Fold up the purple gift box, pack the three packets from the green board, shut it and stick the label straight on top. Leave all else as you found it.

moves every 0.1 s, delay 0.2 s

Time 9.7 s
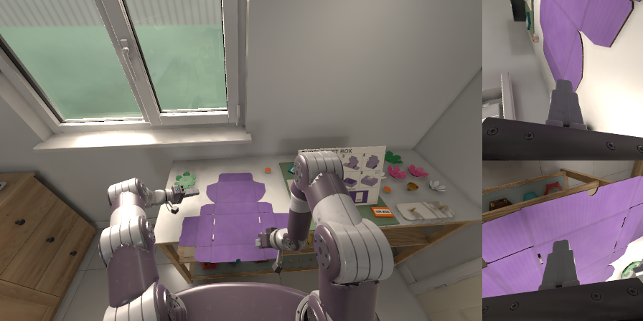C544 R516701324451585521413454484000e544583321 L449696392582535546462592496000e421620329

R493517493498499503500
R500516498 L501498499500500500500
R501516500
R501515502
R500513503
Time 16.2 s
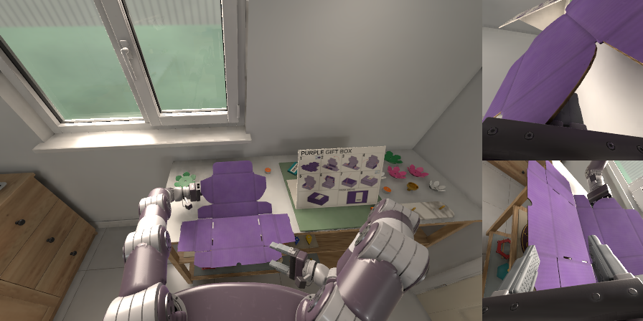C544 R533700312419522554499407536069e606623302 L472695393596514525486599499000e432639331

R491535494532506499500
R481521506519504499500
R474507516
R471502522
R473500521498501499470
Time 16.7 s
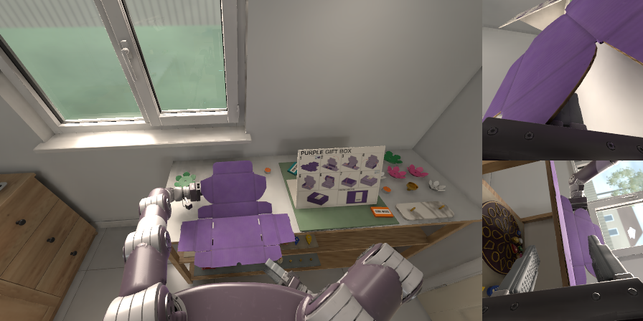C544 R526712314423499564501400499069e597653298 L472695394596514525486599499000e432640332

R481496514499501499500
R490493507500501499460
R496495502500501500461
hold
hold
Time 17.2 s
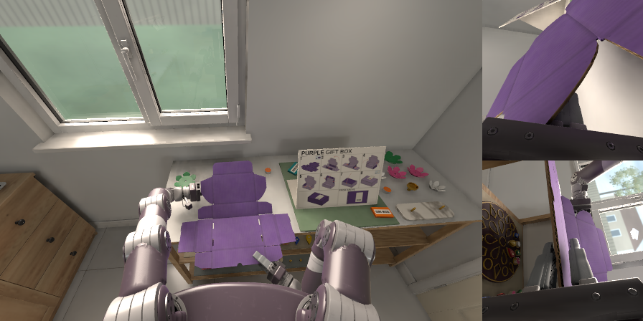C544 R517710320423500564500400499007e577652314 L472695393596514525486599499000e432639331

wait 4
R500498499
hold
hold
hold
L498486479500505500500
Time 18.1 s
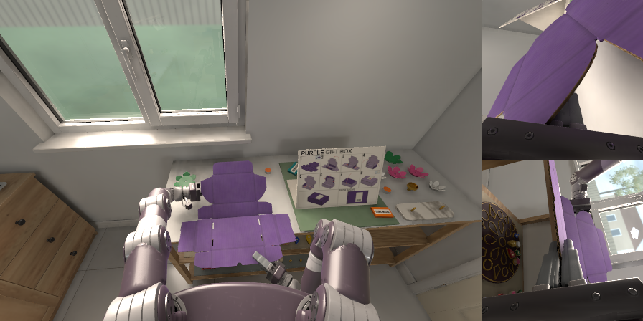C544 R517710320423500564500400500007e576651314 L472695393596514525486599499000e432640331

L496472458499510500500
R501499499 L498468453498513502500
L502472456497514504500
L504480455497513505500
L504489452498510505500
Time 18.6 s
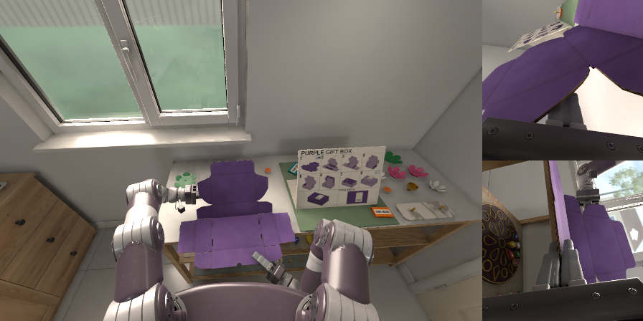C544 R517710320423499564500400499007e577651314 L472683376598517509483599498000e429618333

L504502454498506505500
L503513458499502506500
L503521464500499510500
L503524470500498513500
L503524474500496514500
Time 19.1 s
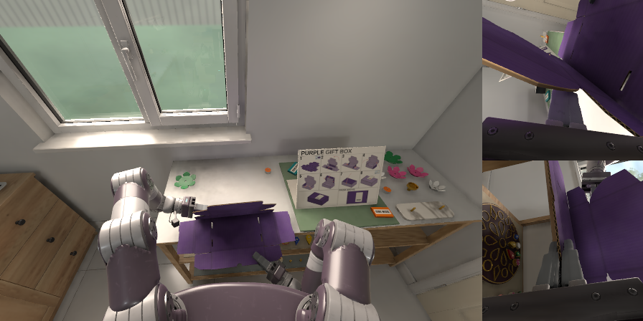C544 R517710320422500563500400499007e577651314 L474688352595532503468595497000e427605329

L502521476501495514500
L501518480501496512500
L503515484500497509500
L504511490500499506500
L505506495499501501500
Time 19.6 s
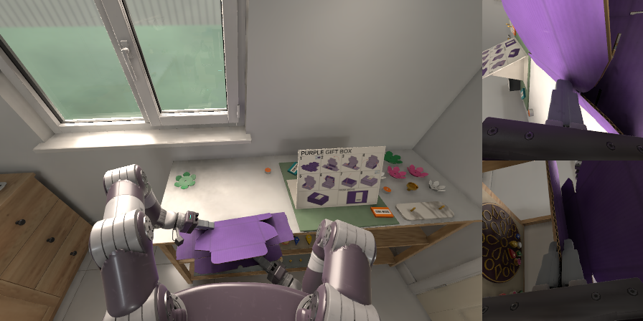C544 R517710320422501563499400500007e578651314 L474696344586550511450587496000e427599327

L504496504498503494500
L503485513497506488500
L502476522498507484500
L499470528499507482500
L497470532499506485500
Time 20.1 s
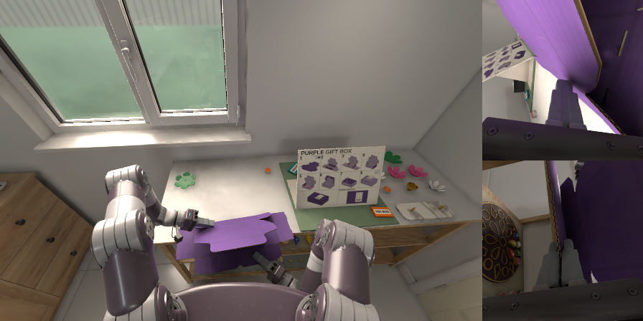C544 R517710320423500564500400500007e577651314 L474689350594535503465594497000e427603328

L497474536500503490500
L498484540501499493500
L498494541501496494500
L497503538502494494500
L497510534502492495500
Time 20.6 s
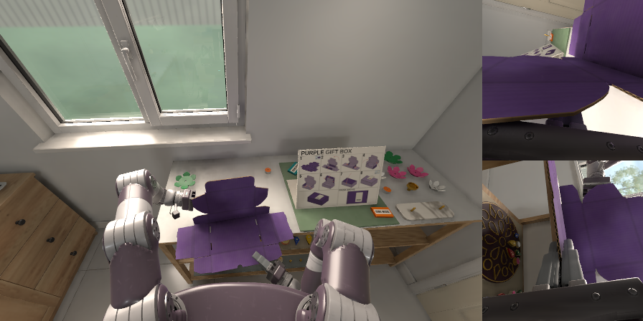C544 R517710320423500564500400500007e576651314 L472682371598520503481598498000e429612332

L498514529502490496500
L498514523503490497500
L499508513502493498500
L500501505
hold
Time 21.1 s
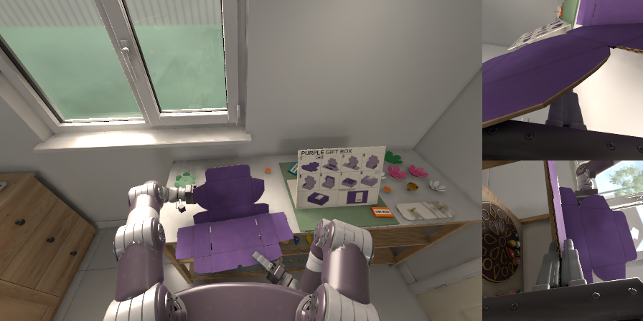C544 R517710320423500564500400500007e576651314 L471688383598514516486599499000e429627332

hold
R496495501483500498500 L476502499501494505500
R491491502466501495500 L452504499502488509500
R487490502461502494500 L442505498502487510500
R486491503460501495500 L442505497502487511500
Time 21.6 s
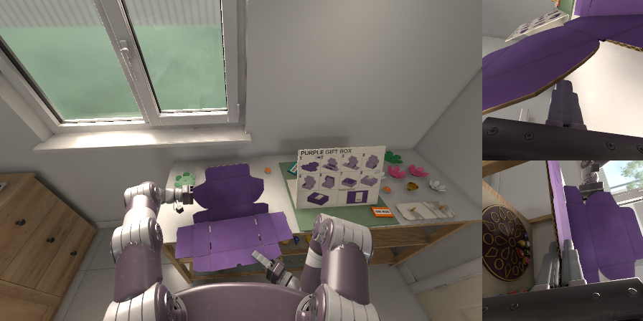C544 R514707321426525562495405532007e571640321 L458690383594521528478598499000e423623330

R487492506459501496500 L444505498503486511500
R488493507459502497500 L448505498503488512500
R488494508459501497500 L467508495505497515500
R487495508458501497500 L488512491507506519500
R488496510458501498500 L498515490507510521500
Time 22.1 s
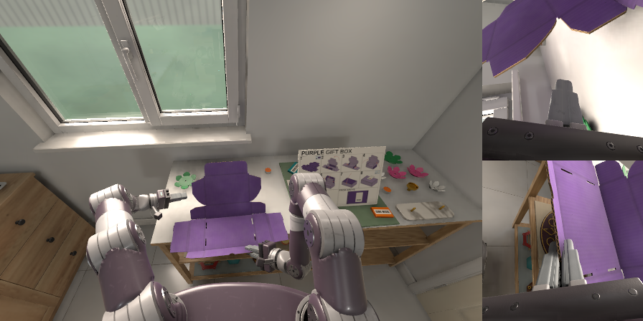C544 R508704325431564533491447584007e549603331 L434693381582537544459591500000e411616322

R491497510462501498500 L499515490507511522500
R496499507477501498500 L498514490507512522500
R500500503492500499500 L497512490507511520500
L499507493504506512500
L501501497501502504500
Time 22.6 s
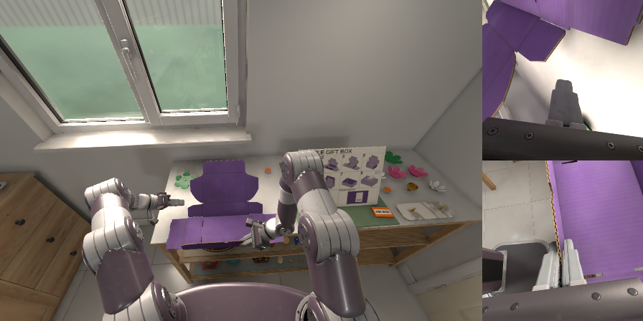C544 R504702329435576498492496600007e543589330 L432702376569563536428565524000e413609322

hold
hold
hold
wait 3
L524503497
L543507494
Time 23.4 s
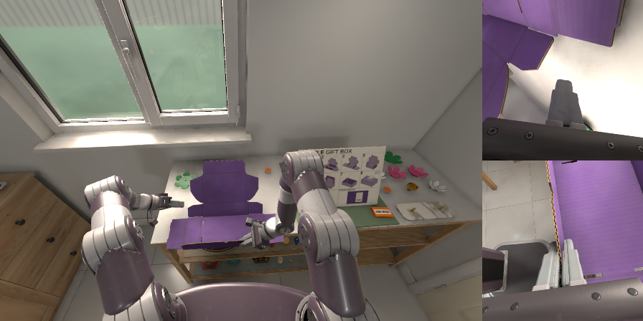C544 R504702329435576498492496600007e543589331 L432702376568564535427564524000e414608323

L534507482500501500500
L516503470500502500500
L511497466
L516493468500501500500
L525487479504500501500
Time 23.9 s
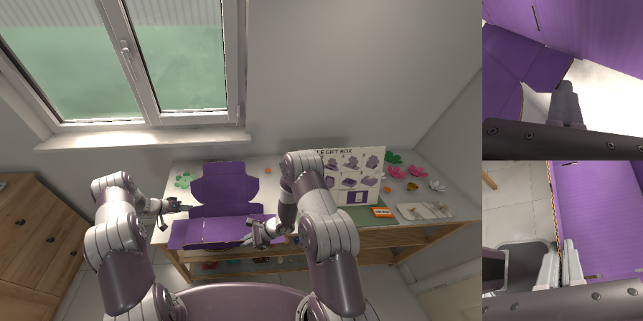C544 R504702329435576498493496600007e543589331 L445703366569564534428564526000e418602323

L532486485507500502500
Re500501500 L531490490509499502500e516488503
L526495495510499502500
L522500501507499502500
L520503505504500502500
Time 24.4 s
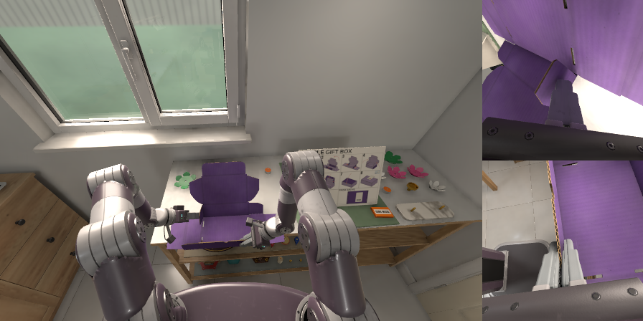C544 R504703329435576498492496600007e543590331 L459699358566561544425557533000e425595323

L517504506502500501500
L512502504500500499500
L501487489494501498500
L490471472488501497500
L481468463485501496500
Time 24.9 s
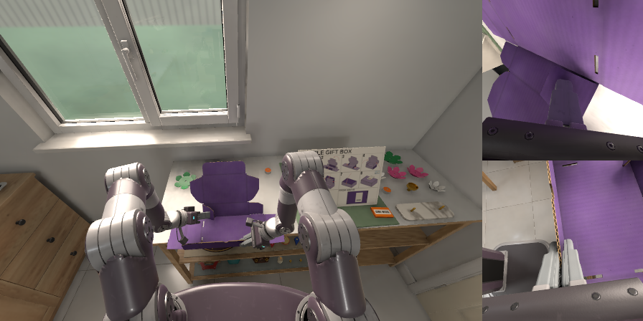C544 R504703329435576498492496600007e543589330 L466700360565561545424556534000e431594324

L474474461485502496500
L468484461485502496500
L466492461485502496500
L475498459489502497500
L486504456493501498500
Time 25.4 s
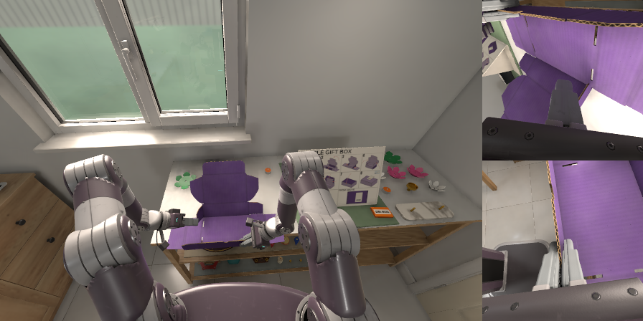C544 R504703330435576498492496600007e543590331 L453687341570566527429568518000e418581313

L493513457495501499500
L496521461495501500500
L498532474495501500500
L500537488496500500500
L502524506
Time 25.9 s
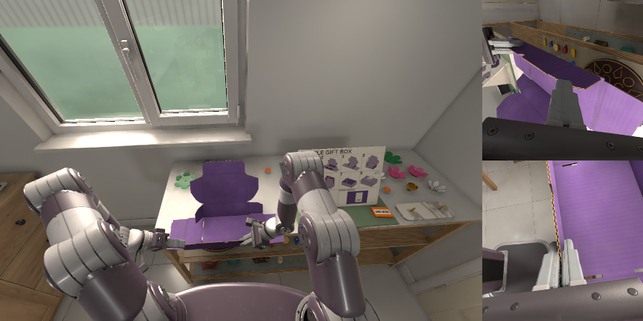C544 R504703330435576498492496600007e543590331 L447694320573566518432572511000e406589307

L503507522
L505498530
L509496532499500500500
L519496530495500500500
L529496525491500499500
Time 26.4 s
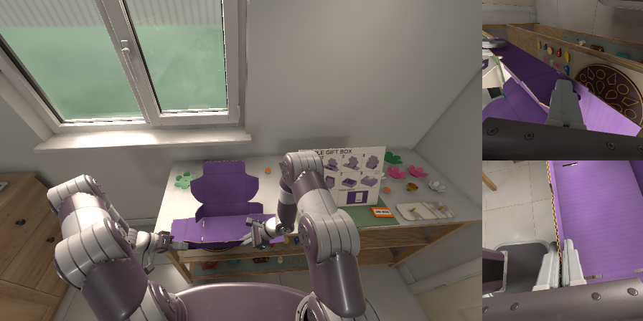C544 R504703330435576499493496600007e543590331 L449702328573566515432573509000e411595315

L532497515489499499500
L530499504488499499500
L527499494489500499500
L525500488491500499500
L519500486
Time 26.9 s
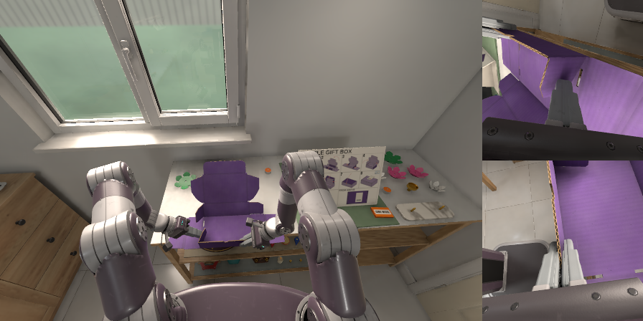C544 R504703329435576498493496600007e543589330 L463701337574567502433574494000e426594325

L512500487
L505500492
L500496497501499499500
L491478502505493498500
L480461505511486496500
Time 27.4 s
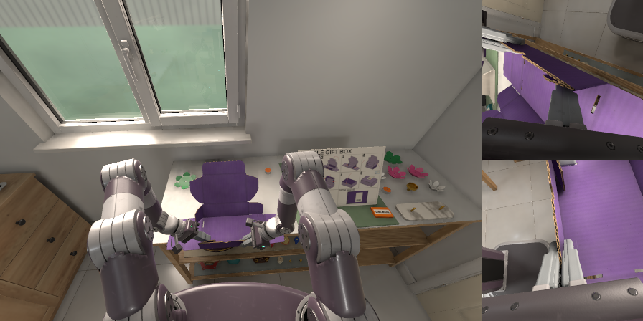C544 R504703329435576498492496600007e543590330 L470701332575567499434574490000e429594326

L467464499514483495500
L456478491514482494500
L451495485513482494500
L452509481513482495500
L456519477514482495500
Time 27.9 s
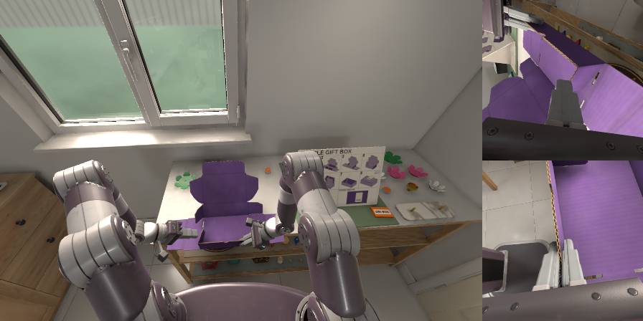C544 R504703330435576498492496600007e543590331 L451688330574555537444582489000e408587307

L461525475513483494500
L470528480509487489500
L478530486506491482500
L486533492505493479500
L493535498505494479500
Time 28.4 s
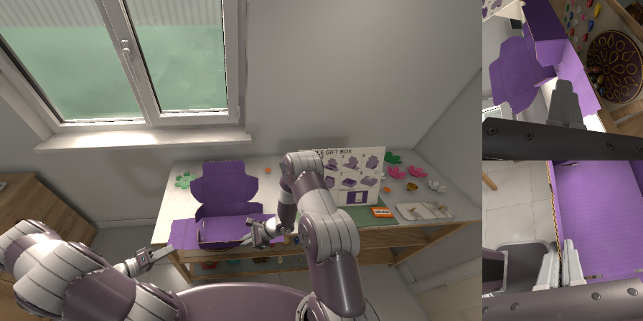C544 R504703330435576498492496600007e543590331 L433700321568534565461592493000e386615283

L506531507505494479500
L518524515504493480500
L524514517502495488500
L525504515501498496500
L524499514
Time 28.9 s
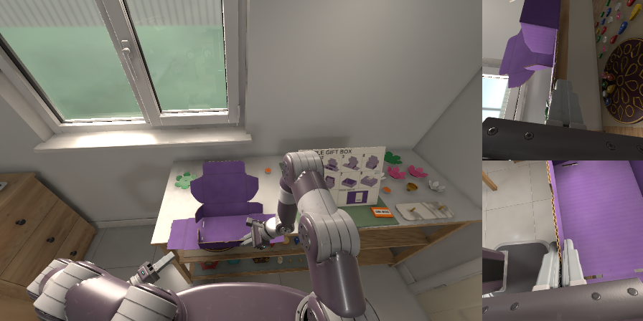C544 R504703330435576498492496600007e544590331 L435715324567501574499600499000e391647283

L522497513
L514491508
L506483502500500502500
L504479499498503510500
L505477501496506518500
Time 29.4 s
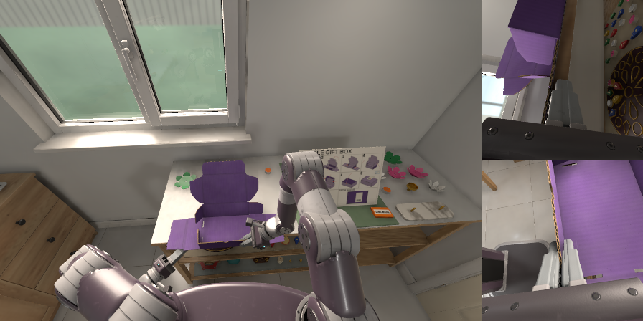C544 R504703330435576498492496600007e543590331 L444713330566501575500600500000e394643292

L508475507495509522500
L511476512495510521500
L509485509497507512500
hold
L500498500
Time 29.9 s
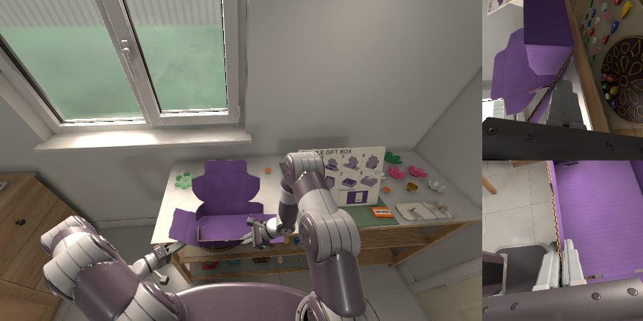C544 R504702330433575500494495600007e544590331 L447701334571530564466594494000e397616302

L500498500
L501496501500501500500
L502485507498506502500
L503474513497512504538
R501501497 L507475513495520504500
